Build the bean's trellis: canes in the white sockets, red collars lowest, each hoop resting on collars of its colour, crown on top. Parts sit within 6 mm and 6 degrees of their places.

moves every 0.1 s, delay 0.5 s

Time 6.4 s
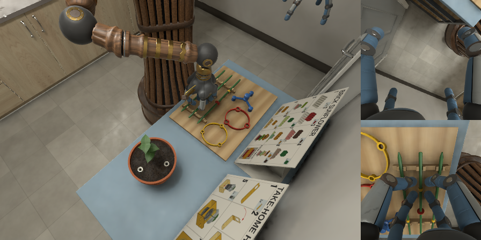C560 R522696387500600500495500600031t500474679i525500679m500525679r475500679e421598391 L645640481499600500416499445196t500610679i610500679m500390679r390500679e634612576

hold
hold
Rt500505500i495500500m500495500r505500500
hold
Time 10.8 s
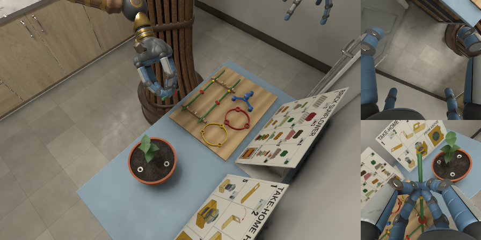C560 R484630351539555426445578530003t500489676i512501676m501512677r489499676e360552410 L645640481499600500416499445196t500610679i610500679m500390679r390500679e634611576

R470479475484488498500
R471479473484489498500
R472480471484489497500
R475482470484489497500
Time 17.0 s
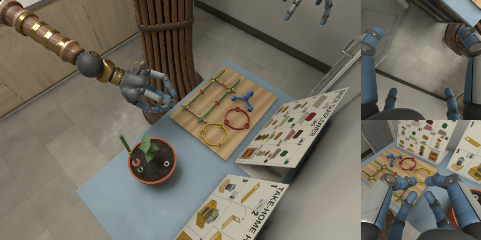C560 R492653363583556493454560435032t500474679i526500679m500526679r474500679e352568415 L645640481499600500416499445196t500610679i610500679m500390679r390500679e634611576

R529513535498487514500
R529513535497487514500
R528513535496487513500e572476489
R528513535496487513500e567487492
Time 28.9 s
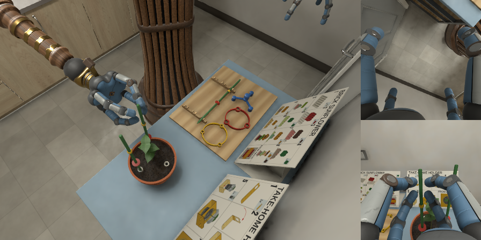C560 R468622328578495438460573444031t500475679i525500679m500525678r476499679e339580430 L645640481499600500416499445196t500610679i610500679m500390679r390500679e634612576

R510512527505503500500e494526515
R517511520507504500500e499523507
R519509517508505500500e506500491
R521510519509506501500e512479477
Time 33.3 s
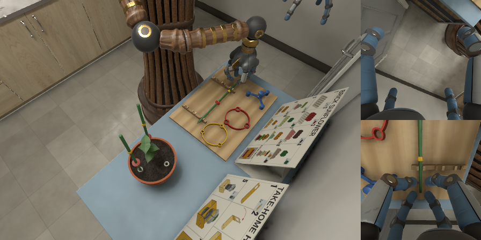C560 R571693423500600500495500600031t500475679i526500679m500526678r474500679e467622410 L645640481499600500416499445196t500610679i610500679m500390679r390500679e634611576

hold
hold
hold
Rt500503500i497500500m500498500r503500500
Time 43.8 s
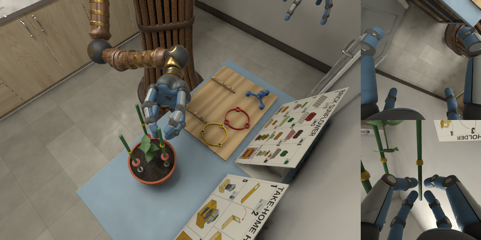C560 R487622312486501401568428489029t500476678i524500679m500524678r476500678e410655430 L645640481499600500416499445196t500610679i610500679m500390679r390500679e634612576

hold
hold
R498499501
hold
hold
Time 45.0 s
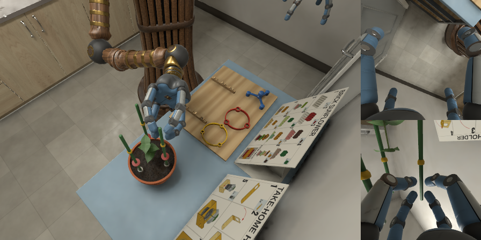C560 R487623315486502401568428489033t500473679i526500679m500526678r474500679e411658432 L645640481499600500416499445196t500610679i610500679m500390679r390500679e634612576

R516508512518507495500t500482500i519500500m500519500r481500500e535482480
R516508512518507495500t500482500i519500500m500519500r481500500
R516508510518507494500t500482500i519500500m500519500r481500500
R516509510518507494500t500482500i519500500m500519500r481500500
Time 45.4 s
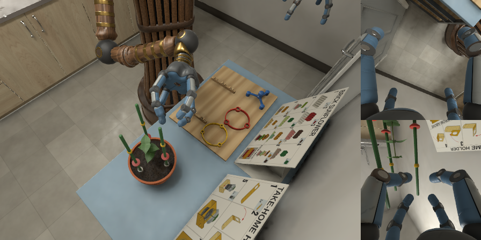C560 R494627327480520404564429471071t500454679i545500679m500545679r455500679e422656429 L645640482499600500416499445196t500610679i610500679m500390679r390500679e634611576

R516508510517507494500t500482499i519500499m500519499r481500499e538487494
R513505508514506494500t500482499i519500499m500519499r481500499e544499510
R510505506511504495500t500482499i519500499m500519499r481500499e547507522
R507505506509504496500t500487501i515500500m500515500r485500500e545507525
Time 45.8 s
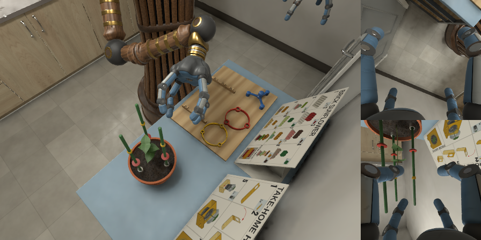C560 R502632332473547416555436447116t500432679i567500680m500567679r433500679e436649421 L645640481499600500416499445196t500610679i610500679m500390679r390500679e634611576

R507505506508504496500t500491500i509500500e544503524
R507505505508504496500e544499523
R508506505509504496500e543495521
R508506506509504495500t500501500e542490519
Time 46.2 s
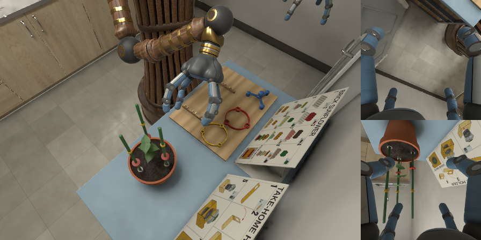C560 R508636336471568432544447428161t500409679i590500679m500590679r410500679e454648425 L645640481499600500416499445196t500610679i610500679m500390679r390500679e634611576

R509505506510505494500t500501500e542486518
R511506507511506493500e543481517
R512508508512506493500e543476515
R513509509514506492500e541471513
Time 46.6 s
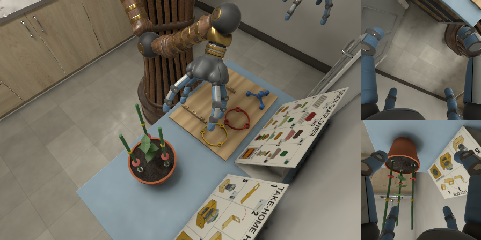C560 R513640339473580447535457417185t500397679i602500679m500602679r398500679e473648435 L645640481499600500416499445196t500610679i610500679m500390679r390500679e634612576

R514510509515507490500e538468510
R514510509515507489500e533468506
R514510509514507489500e528468503
R514510509514507489500e523469501
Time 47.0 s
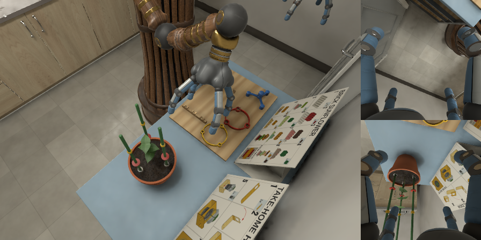C560 R518644342477589461526467409184t500398679i602500679m500602679r398500679e491640442 L645640481499600500416499445196t500610679i610500679m500390679r390500679e634611576

R514510510514507488500e518471498
R514510510513507488500e513474496
R514510510513507487500e510476495
R514511510513507487500e508479494
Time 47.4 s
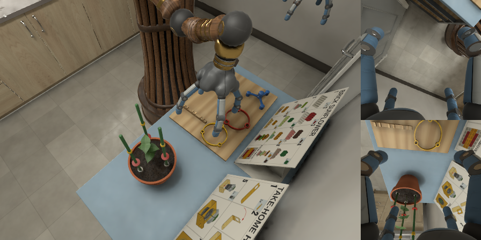C560 R525649347489598485512486402184t500398679i602500679m500602679r398500679e506627446 L645640481499600500416499445196t500610679i610500679m500390679r390500679e634611576

R514511510512507486500e505484493
R514511509512507486500e502486493
R513511509512507486500e502485493
R513511510511506485500e505482495
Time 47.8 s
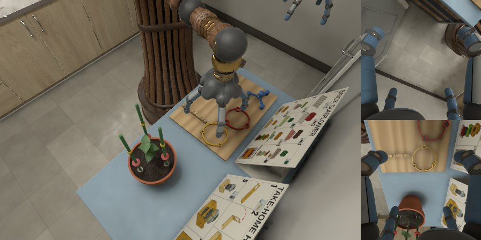C560 R534655352509599509500509400184t500398679i602500679m500602679r398500679e512616445 L645640481499600500416499445196t500610679i610500679m500390679r390500679e634611576

R513511511511507485500e507478496
R514512511511507485500e505477493
R514512510510507485500e502482493
R514512510509507485500e499493494
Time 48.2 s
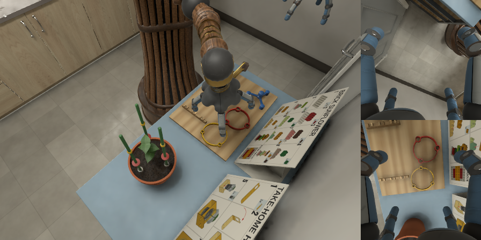C560 R541660357531592525493528404184t500398679i602500679m500602679r398500679e514609443 L645640481499600500416499445196t500610679i610500679m500390679r390500679e634611576

R513512511509507485500e497500495
R513513511509506484500e495505496
R514513511508507483500
R513514511508507483500
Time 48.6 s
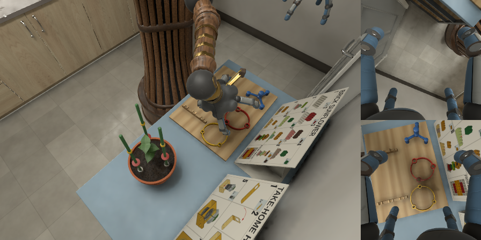C560 R549665362554576535492546411184t500398679i602500679m500602679r398500679e516600441 L645640481499600500416499445196t500610679i610500679m500390679r390500679e634611576

R513514511508507483500
R512515510507507483500
R512515510506507484500
R513515511505506487500
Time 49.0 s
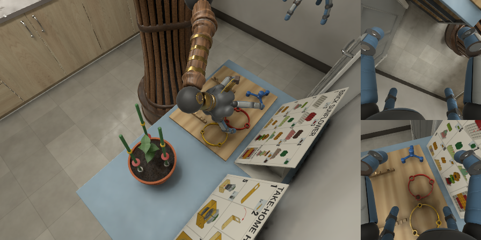C560 R556670365572559537495558418184t500398679i602500679m500602679r398500679e515602440 L645640481499600500416499445196t500610679i610500679m500390679r390500679e634612576

R512515510503504490500
R509513508502502494500
R505508505
R502502503
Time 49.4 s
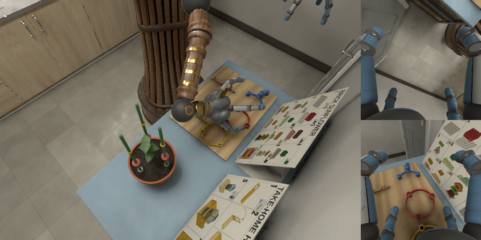C560 R563677370589531533504568426184t500398679i602500679m500602679r398500679e512607439 L645640481499600500416499445196t500610679i610500679m500390679r390500679e634612576

hold
hold
hold
R499509500499501499500
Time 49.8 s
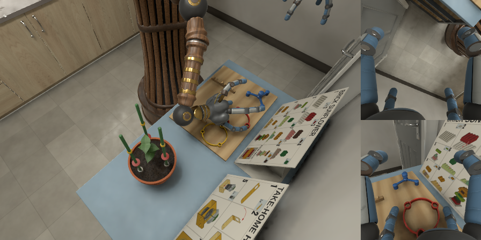C560 R568682373593520531508570429184t500398679i602500679m500602679r398500679e510611439 L645640481499600500416499445196t500610679i610500679m500390679r390500679e634612576

R499517499
R499518499e488510492
R499513500
R499508501
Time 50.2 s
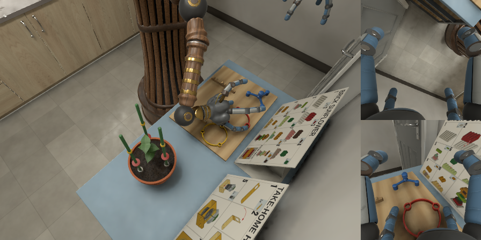C560 R568682373593521531508570429184t500398679i602500679m500602679r398500679e511611439 L645640481499600500416499445196t500610679i610500679m500390679r390500679e634612576

hold
R499499501
hold
Rt500503500i498500500m500498500r502501500
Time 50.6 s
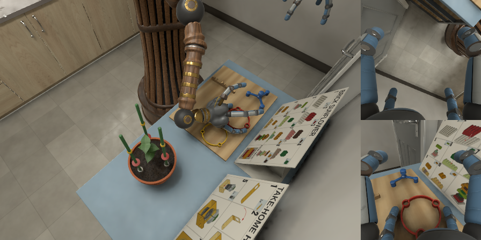C560 R569689373593520530508569428184t500398679i602500679m500602679r398500679e507615437 L645640481499600500416499445196t500610679i610500679m500390679r390500679e634611576

R499501501t500508500i492500500m500492500r507501500
R499502501t500506501i499500500m500499500r501501500
R499502501t500507502i488500502m500488502r511501502
R499502501t500517502i472500502m500472502r528501502
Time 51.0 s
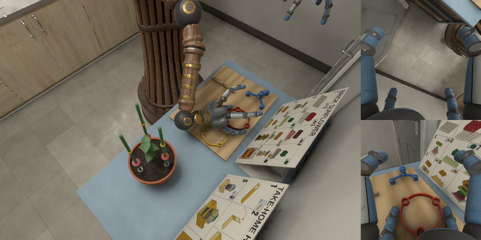C560 R569690373593520530508569428183t500398679i602500679m500601679r399499679e506616437 L645640481499600500416499445196t500610679i610500679m500390679r390500679e634611576

R499503501t500529501i454500500m499455500r545501500
R499502500t500527500i458500498m498456498r544502498
Rt500514499i477500498m492466498r534507498
Rt500479498i532500498m488514497r487512497
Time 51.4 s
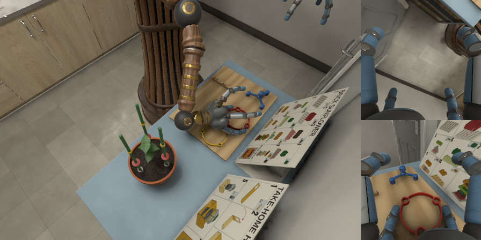C560 R569691373593520530508569428170t500406680i597500679m501596680r404499680e506616437 L645640481499600500416499445196t500610679i610500679m500390679r390500679e634611576

Rm484519497r482516497
Rm483520496r481517496
Ri514500498m490511497r489510497
Rm491507498r493509498
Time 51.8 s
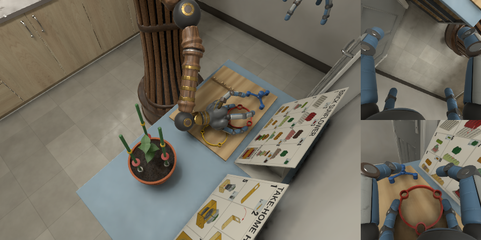C560 R569692373593520530508569428121t500435680i551500679m515575681r424485681e505617437 L645640481499600500416499445196t500610679i610500679m500390679r390500679e634611576

hold
Rm493504499
R497498500m493503499r496507499
R497486500m493502500r497508499
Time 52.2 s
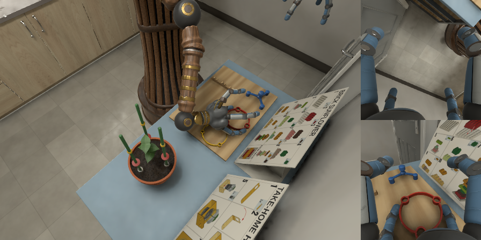C560 R569691373593520530508569428164t500410679i589500679m501594678r407499678e505617437 L645640482499600500416499445196t500610679i610500679m500390679r390500679e634611576

R494471499500502501500r499506500
R490456496500505500500m497497501r503503501
R484451493500509500500m498494501r505502501e524465512
R478451489500514500500m499492502r507501502e523461512
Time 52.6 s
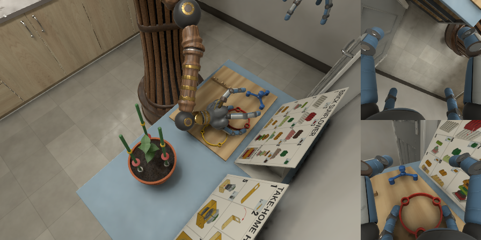C560 R569691373593520530508569428165t500410679i590500679m499595677r406501678e506617437 L645640481499600500416499445196t500610679i610500679m500390679r390500679e634611576

R473453486500517500500m500491502r509500502e520462511
R470455484500518499500m501490502r510500502e516463509
R469458483500518499500m501490502r510499502
R469458483500518500500m501490502r510499502
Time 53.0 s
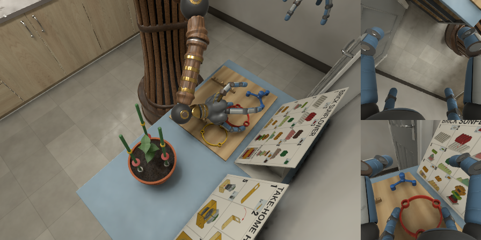C560 R564672369596521519499569428169t500410679i590500679m495598677r402505677e515605442 L645640481499600500416499445196t500610679i610500679m500390679r390500679e634611576

R469457483500518500500m499490501r510500501
R468457482500518499500m498491501r509501501
R469457483500518499500r508502501e506461506
R469457483500519500500e505459508
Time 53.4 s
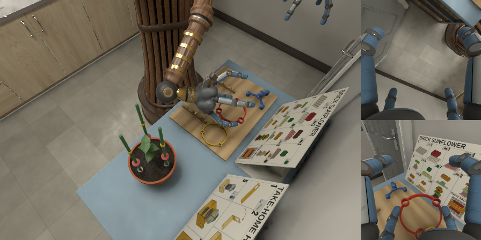C560 R551654361597521492479569430164t500410679i590500679m500593678r406501678e523589447 L645640481499600500416499445196t500610679i610500679m500390679r390500679e634611576

R469457482500519500500r508504501e505461511
R469457482499519500500m496493501e504464513
R469458483499519500500r507505501e502464513
R470458483500519500500m495492501r507506501
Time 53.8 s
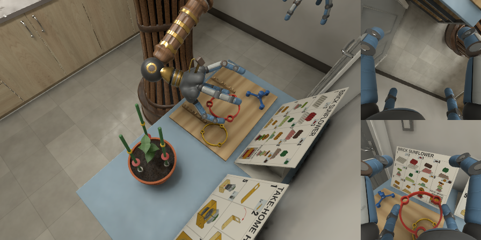C560 R539637354593521469464569438161t500410679i590500679m502591679r409498679e526573450 L645640481499600500416499445196t500610679i610500679m500390679r390500679e634612576

R470457482500519500500
R469457482499519500500m494492501
R469457482499519500500r508506501e499465519
R469458481500519500500e498466519
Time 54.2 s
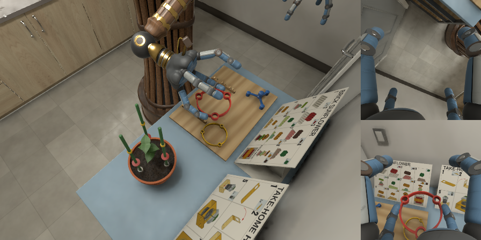C560 R526619345580521444447569450161t500410679i590500679m502591679r410498679e528556455 L645640481499600500416499445196t500610679i610500679m500390679r390500679e634612576

R467461480500519500500m494492501r508507501e504487521
R465465479499519500500m493492501e505498517
R463471477499520500500r508507501e502495511
R459481473499520500500
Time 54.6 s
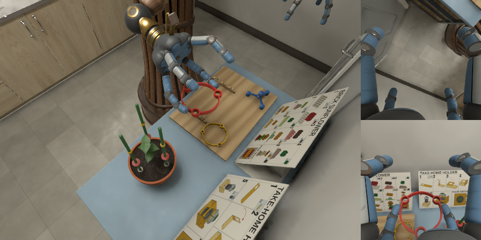C560 R510599335559521422434569469161t500410679i590500679m501591679r409498679e528541462 L645640481499600500416499445196t500610679i610500679m500390679r390500679e634611576

R457492472499517500500r509507501
R457501474500512500500m493491501
R462506477500508500500e493509474
R471507483r509507501e493511476
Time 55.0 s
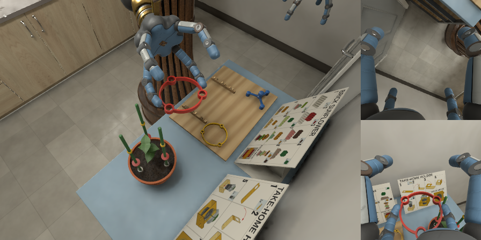C560 R497586326538521410429569486162t500410679i590500679m501591679r409499679e528535467 L645640481499600500416499445196t500610679i610500679m500390679r390500679e634611576

R481506490m492491501e495509483
R490504496r510508501e497505491
R496501499m492490501
hold
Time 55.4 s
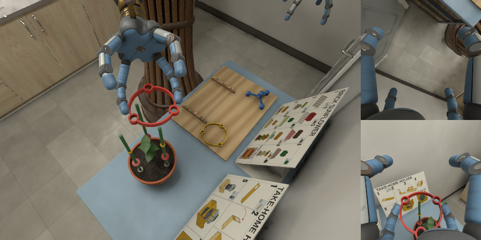C560 R479586315521521405427569499162t500410679i590500679m501591679r409499679e525537458 L645640481499600500416499445196t500610679i610500679m500390679r390500679e634611576

R498499501
hold
Rm492489500r511508500
R498500501
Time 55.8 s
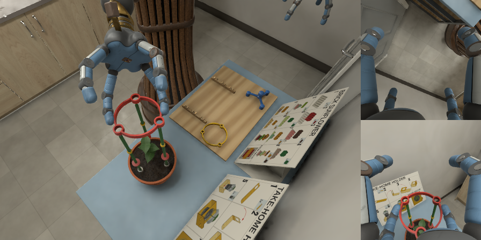C560 R474588311520521404427569500162t500410679i590500679m500592679r409500679e523540453 L645640481499600500416499445196t500610679i610500679m500390679r390500679e634612576

R498503500
R498506498m492488501
R498508498r512508501
R499508499501500501500
R499508500
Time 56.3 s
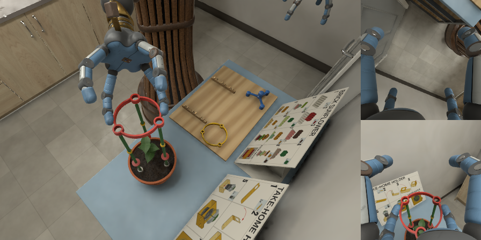C560 R474588311520521404427569500162t500410679i590500679m500591678r409500678e523540453 L645640481499600500416499445196t500610679i610500679m500390679r390500679e634612576

R499509501501501500500
R499516500501501501500m492487501
R500525500502501502500m491487502r513509502
R500532499503501502500e502517496
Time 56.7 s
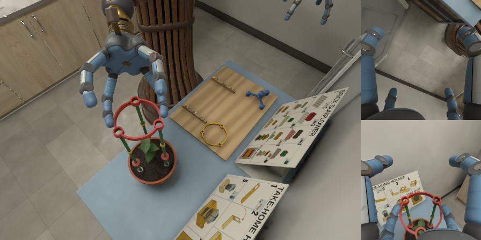C560 R473591310520521404427568500162t500410679i590500679m500591678r409500678e524542452 L645640481499600500416499445196t500610679i610500679m500390679r390500679e634612576

R500534499504501502500m491487502
R500531500503501502500
R499524501502501502500m491486501
R499515501502500501500r514509501
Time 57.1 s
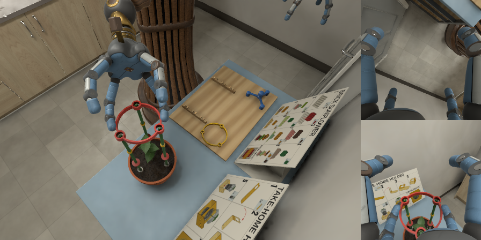C560 R474598310519524405426567502162t500410679i590500679m500591678r409500678e525548451 L645640481499600500416499445196t500610679i610500679m500390679r390500679e634612576

R499509501
R499506500
R499505500m491485501
R499503500
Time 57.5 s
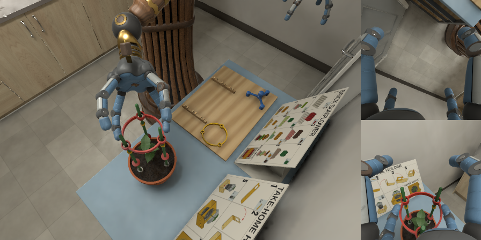C560 R474613309516529406424564507162t500410679i590500679m500591679r409500679e525555450 L645640481499600500416499445196t500610679i610500679m500390679r390500679e634611576

R499501499r515509501
R499501500
R499503501
R499503501
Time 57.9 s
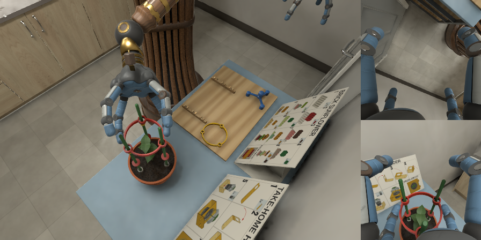C560 R474616309516530406423564507162t500410679i590500679m500591679r409500679e525558449 L645640481499600500416499445196t500610679i610500679m500390679r390500679e634611576

R500501501r515510500
R500502501m490484500
R499504501r515510500
R497507502498500498500r515510501
